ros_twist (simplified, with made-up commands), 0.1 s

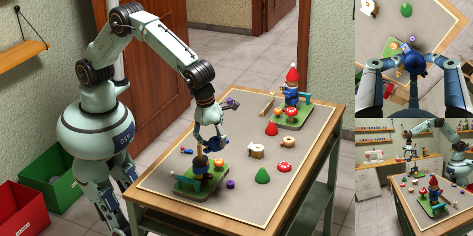R 590 -142 222, 12 10 -99, 4 -99 -9, 46, tips 0 -31 146, 27 16 146, -26 15 146. Base. Camera 1229 -1314 1126, -47 71 -52, 86 51 -9

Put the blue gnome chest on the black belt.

twist: {linear: {x: -0.191, y: 0.035, z: 0.126}, angular: {x: 0.04, y: -0.05, z: 0.86}}
gripper: {position: 0.032}
thumb: {thumb_x: 0.000, thumb_y: 0.000, thumb_z: 0.000}
index: {index_x: 0.000, index_y: 0.000, index_z: 0.000}
middle: {middle_x: 0.000, middle_y: 0.000, middle_z: 0.000}
cmd_vel: {linear: {x: 0.000, y: 0.000}, angular: {z: 0.00}}
